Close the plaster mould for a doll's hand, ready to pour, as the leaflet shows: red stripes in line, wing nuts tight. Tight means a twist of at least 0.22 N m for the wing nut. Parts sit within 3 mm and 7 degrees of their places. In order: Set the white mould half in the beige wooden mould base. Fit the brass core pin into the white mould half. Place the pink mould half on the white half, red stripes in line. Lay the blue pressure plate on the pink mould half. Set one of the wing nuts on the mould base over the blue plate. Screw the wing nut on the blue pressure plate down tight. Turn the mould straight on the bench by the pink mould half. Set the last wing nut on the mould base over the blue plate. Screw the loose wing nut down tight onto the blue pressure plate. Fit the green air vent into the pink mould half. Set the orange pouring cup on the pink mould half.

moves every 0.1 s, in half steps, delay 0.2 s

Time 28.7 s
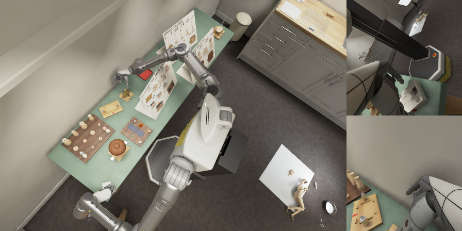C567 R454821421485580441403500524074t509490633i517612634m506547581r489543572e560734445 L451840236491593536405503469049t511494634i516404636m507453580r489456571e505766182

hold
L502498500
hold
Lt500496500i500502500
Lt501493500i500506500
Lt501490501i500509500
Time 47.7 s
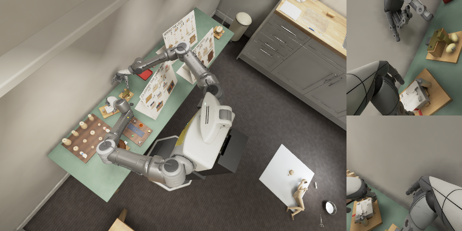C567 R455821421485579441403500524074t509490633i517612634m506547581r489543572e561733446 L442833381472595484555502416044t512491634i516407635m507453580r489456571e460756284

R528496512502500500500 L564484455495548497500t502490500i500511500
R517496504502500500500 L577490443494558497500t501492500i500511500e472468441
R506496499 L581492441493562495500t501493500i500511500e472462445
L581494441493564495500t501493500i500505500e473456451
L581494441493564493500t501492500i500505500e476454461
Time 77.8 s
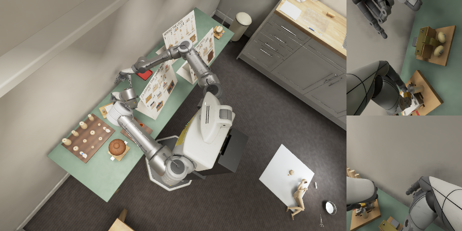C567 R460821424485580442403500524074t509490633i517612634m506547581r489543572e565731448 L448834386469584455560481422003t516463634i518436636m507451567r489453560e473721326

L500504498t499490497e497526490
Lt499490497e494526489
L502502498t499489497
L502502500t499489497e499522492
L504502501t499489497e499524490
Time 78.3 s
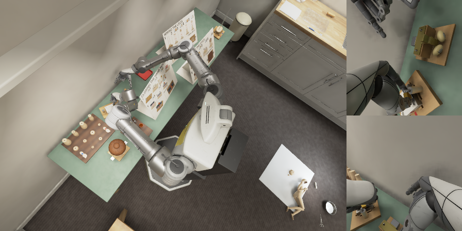C567 R460821424485580442403500524074t509490633i517612634m506547581r489543572e565731448 L447835386468584456560483422003t516464634i518437636m507451567r489453560e471726322

L502500502502500498500t499489497i501510497e497522490
L500500500507500489500t499488497e485518478
L495498497511500480500t499488496
L495498493515498478500t499488496
L495500491519498477500t499489496
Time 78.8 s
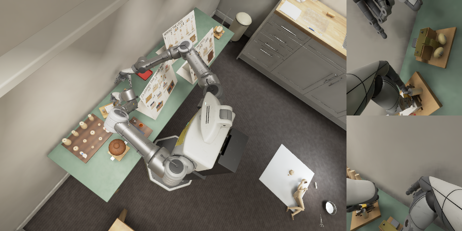C567 R460821424485580442403500524074t509490633i517612634m506547581r489543572e565731448 L447835387471586459560482422004t516465634i517437636m507451567r489453560e469730319

L495500491519498477500t499489497
L494502489519500479500t499488497
L494504489518498485500t499488497
L498504488515498490500t499487496
L501504490509500495500t499488496
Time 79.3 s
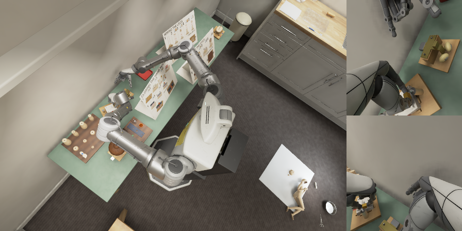C567 R460821424485580442403500524074t509490633i517612634m506547581r489543572e565731448 L446835386488596473557484420004t516465634i517438636m507451567r489453560e460730308

L501504494t499489496i501509497
L501504496500500498500t499489497
Lt499488497i502510497
Lt499488497
Lt499488496
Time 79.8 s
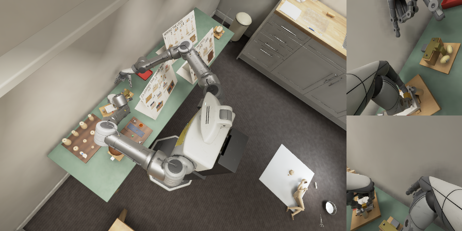C567 R460821424485580442403500524074t509490633i517612634m506547581r489543572e565731448 L446835386491597478557487419004t516465634i517438635m507451567r489453560e457731302

Lt499488496
Lt499489497i501509497
Lt499489497
Lt499488497i501510497
Lt499488496
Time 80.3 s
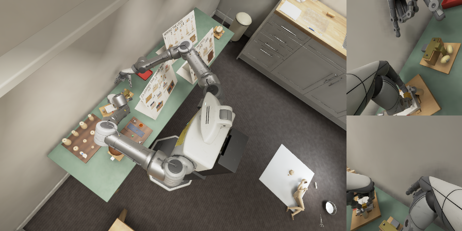C567 R460821424485580442403500524074t509490633i517612634m506547581r489543572e565731448 L446835386491597478557487419004t516465634i517437636m507451567r489453560e457731302

Lt499487496
Lt499490497i501507498
Lt499490497i502508497
Lt499490497
Lt499489497
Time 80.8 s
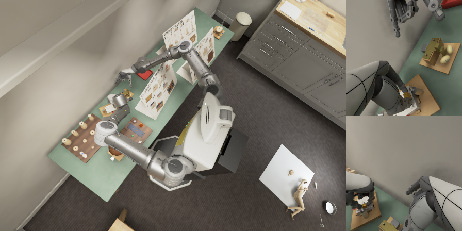C567 R460821424485580442403500524074t509490633i517612634m506547581r489543572e565731448 L446835386491597478557487419004t516465634i517437636m507451567r489453560e457731302

Lt499488496i501509497
L503504495496500501500t499488496i501510497
L504504499486498502500t499488496
L505506503482498504500t499488496
L505504503488500504500t499488497
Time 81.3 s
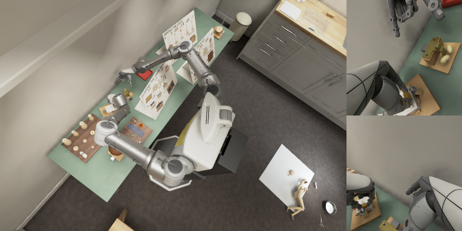C567 R460821424485580442403500524074t509490633i517612634m506547581r489543572e565731448 L446835386491597477557486419004t516464634i517437635m507451567r489453560e458731303

L504504499496500499500t499488496
L502504498501500494500t499488496
L501504496505500491500t499487496i501508497
L501506494511500490500t499487496
L501506492513500488500t499487497
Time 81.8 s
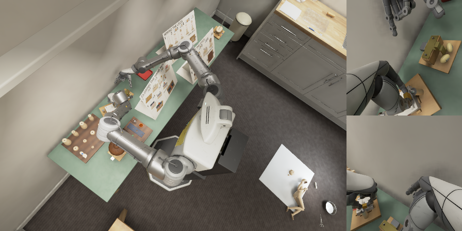C567 R460821424486580442403500524074t509490633i517612634m506547581r489543572e565731448 L446835387492595471558481421004t516465634i517438635m507451567r489453560e460730308

L501506490513500490500t499487497
L501506490511500492500t499487497
Lt499487496
Lt499488496
Lt499488496
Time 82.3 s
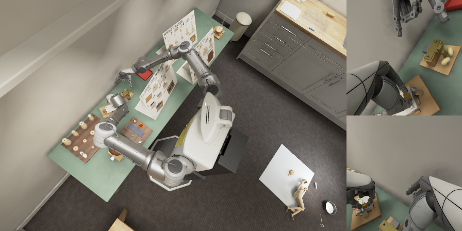C567 R460821424485580442403500524074t509490633i517612634m506547581r489543572e565731448 L446835386498598481557485419004t516465634i517438635m507451567r489453560e456731301

Lt499488496
Lt499488496
Lt499488497
Lt499488497
L503504495498500502500t499488497
L503498495495500505500t499487496
L506494497489502510500t499487496e513486533
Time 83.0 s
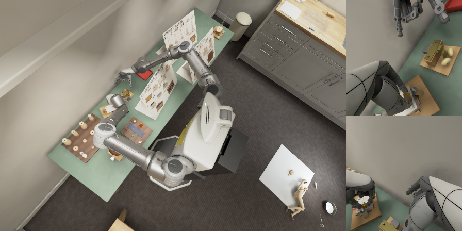C567 R460821424485580442403500524074t509490633i517612634m506547581r489543572e565731448 L446835386499598481557485419004t516465634i517438635m507451567r489453560e456732300

L508494501482504519500t499487496
L510494503477504525500t499488496i502510497
L510494503475504526500t499489496
L508496501477504523500t499489497i502511497
L506496499482502519500t499489497
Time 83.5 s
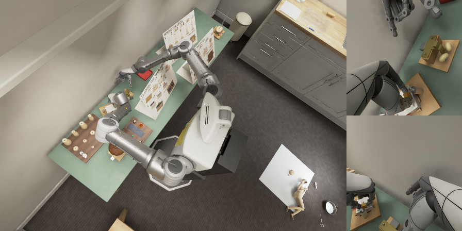C567 R460821424485580442403500524074t509490633i517612634m506547581r489543572e565731448 L447835386487595471557483420003t516464634i517436635m507451567r489453560e460729308

L506498497489502512500t498490497
L502498498495500507500t498489496e514514510
L502498498498500502500t499489496
L502498498t498489497
Lt498490497
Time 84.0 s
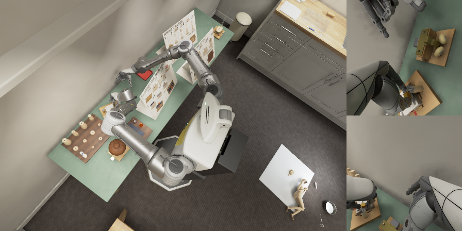C567 R460821424485580442403500524074t509490633i517612634m506547581r489543572e565731448 L447834386473587459558480421003t516463634i517436636m507451567r489453560e466729315

Lt498490497
Lt498490497
Lt498490497
Lt498490497
Lt498490497
Lt498490497
Lt498490497
Lt498490497
Lt498490497
Lt498490497
Lt498490497
Lt498490497
Lt498490497
Lt498490497
Lt498490497
L501498496500502502500t498490497
L503498495501504506500t498490497
L503500495501504506500t498490497
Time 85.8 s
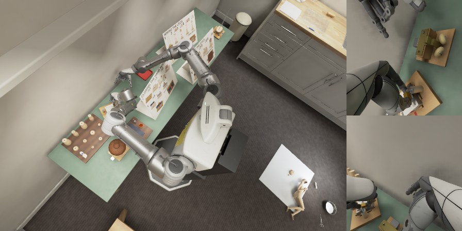C567 R460821424485580442403500524074t509490633i517612634m506547581r489543572e565731448 L447834386474587459558480421003t516463634i517436636m507451567r489453560e466730315

L502502498501502504500t498490497
L500504498t498490497
Lt498490497
L502500498t498490497
L502500500t498490497
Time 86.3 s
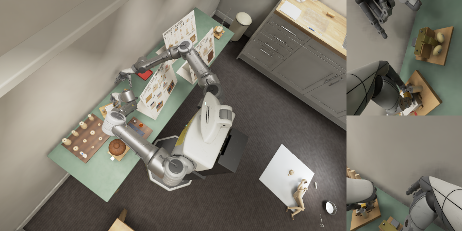C567 R460821424485580442403500524074t509490633i517612634m506547581r489543572e565731448 L447835386470586459557482420003t516463634i517436636m507451567r489453560e466731316

L502500502t498490497
L503498504502500498500t499490497
L500498502507498491500t499489497
L495498497512498482500t499489497
L493498493515498478500t499489497
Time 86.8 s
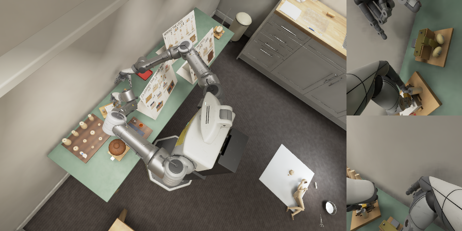C567 R460821424485580442403500524074t509490633i517612634m506547581r489543572e565731448 L448835387471587460557482420003t516464634i517437636m507451567r489453560e467731316

L493498491517498475500t499489496
L495500491519498477500t499489496
L494502489520498481500t499489496
L496502488518500485500t499489497
L496502488515500490500t499489497e486510470
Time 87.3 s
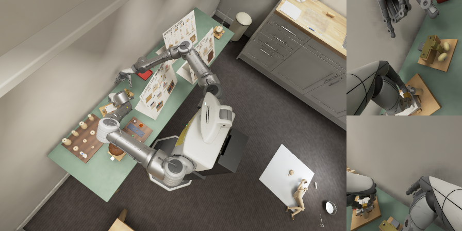C567 R460821424485580442403500524074t509490633i517612634m506547581r489543572e565731448 L447835387488595473555483418004t516464633i517437636m507451567r489453560e460731307

L499502490509500495500t498489497
Lt498489497
Lt498489497
Lt498489497
Lt498489497
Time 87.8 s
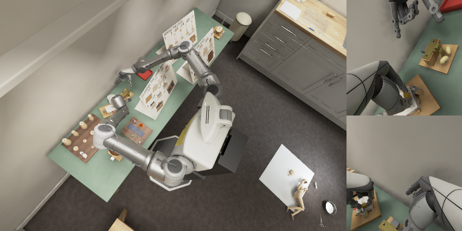C567 R460821424485580442403500524074t509490633i517612634m506547581r489543572e565731448 L446835386494598482554488417004t516464634i518437636m507451567r489453560e456732299

Lt499489496
Lt499489496
Lt499489496
L501496496496498503500t498489497
L504492497493498507500t498489497
L506492499488498514500t498489497
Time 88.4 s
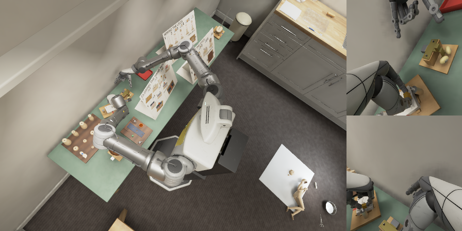C567 R460821424485580442403500524074t509490633i517612634m506547581r489543572e565731448 L446835386494598482555488417004t516464633i518437636m507451567r489453560e456732299

L508494501481498521500t498489497
L508494503477496523500t499489497
L508494503477496523500t499489497
L508496503482496519500t499489497
L506496501488498514500t499489497e527500537
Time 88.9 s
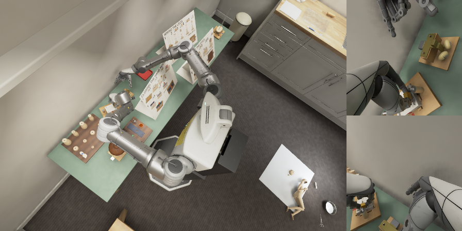C567 R460821424485580442403500524074t509490633i517612634m506547581r489543572e565731448 L447834386481593467559484421004t516464634i518437636m507451567r489453560e460730307

L502496498493500509500t499489497
L500496498497500505500t499489497
Lt499489497
Lt499489497
Lt499489497
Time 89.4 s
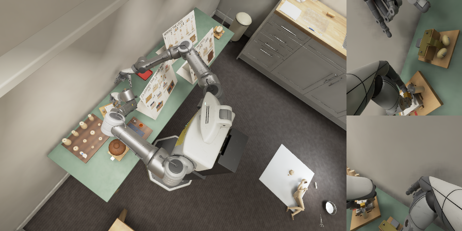C567 R460821424485580442403500524074t509490633i517612634m506547581r489543572e565731448 L447833386474588460561483423004t516464634i518437636m507451567r489453560e465730315

Lt499489497
Lt499489497
L503500495501502504500t498490497
L504504497502504512500t498490497
L504506497500504514500t498490497e510528501
L504506497t498491497i501510497
L501504496500500502500t498491497e503526492
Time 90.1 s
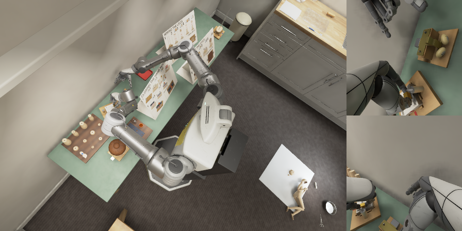C567 R460821424485580442403500524074t509490633i517612634m506547581r489543572e565731448 L447834386470587460561485422004t516464634i518437636m507451567r489453560e466731315

L501502496502500502500t498491497e501518492
L501500496504500501500t499491497
L502500500t499490497i502511496
L502498502t499490497
L503498504t499489497
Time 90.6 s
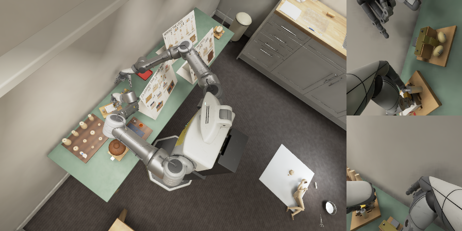C567 R460821424486580442403500524074t509490633i517612634m506547581r489543572e565731448 L448835386466586461561488421004t516464634i517437636m507451567r489453560e466735314

L502498502502500500500t499489497
L502498500506502501500t499489497
L501498496512502500500t499489497
L501498494514502500500t499489497
L501498492516502498500t499489497
